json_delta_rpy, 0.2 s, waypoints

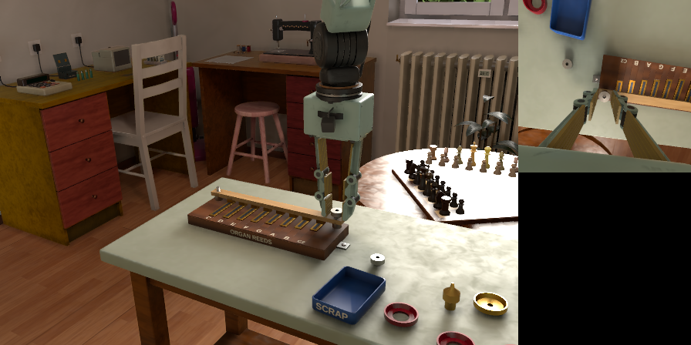R 561 -554 836, 0 0 -100, 100 2 0, 34. Base. Camera 147 381 1326, 51 -78 -37, -85 -53 -4

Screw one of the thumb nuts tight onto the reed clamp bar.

{"arm": {"position": {"x": -0.9, "y": 0.1, "z": 0.7}, "rotation": {"roll": 0.0, "pitch": 0.0, "yaw": 10.0}, "grip": 0.10}}
